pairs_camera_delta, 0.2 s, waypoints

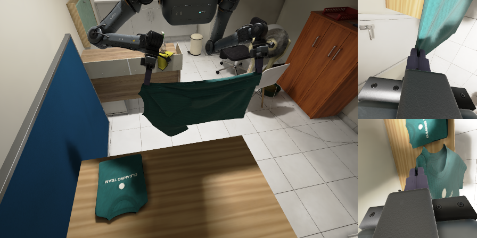R -163 -185 874, -21 96 18, -17 -22 96, 4. L 445 -269 956, 10 97 23, -16 -22 96, 4. Base. Camera 1838, 1 -67 -75

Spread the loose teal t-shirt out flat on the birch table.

R: position x=+0 y=+0 z=+0 rotation rx=+0.0 ry=+0.1 rz=+0.0 grip=-4 | L: position x=+0 y=+0 z=+0 rotation rx=+0.0 ry=+0.1 rz=+0.0 grip=-2 | base forward=+0 left=+0 turn_left=+0.0
